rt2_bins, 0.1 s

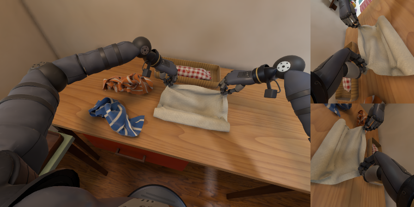R 606 -186 957, 16 0 -99, 25 97 4, 0, tips 16 50 120, 22 56 125, 4 56 124, -13 52 122, -27 54 109. L 600 84 957, 15 1 -99, -27 96 -3, 0, tips 16 -45 122, 23 -57 125, 5 -55 125, -13 -52 122, -28 -53 110. Base. Head 15 52. Camera 123 20 1408, 60 16 -79, 26 -97 0

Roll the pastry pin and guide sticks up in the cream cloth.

0 122 128 132 129 127 128 255 128 128 128 128 128 128 128 128 128 128 128 128 128 128 128 122 128 132 128 125 128 255 128 128 128 128 128 128 128 128 128 128 128 128 128 128 128 128 128 128 128 128
